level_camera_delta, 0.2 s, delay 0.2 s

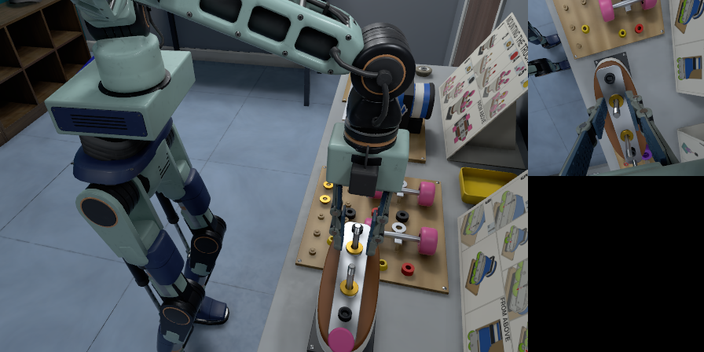R 119 472 428, 0 100 0, 96 0 -27, 35. Base. Camera 684, -3 63 78, 100 4 0

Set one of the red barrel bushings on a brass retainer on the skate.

R515478535500500500505 B500500500
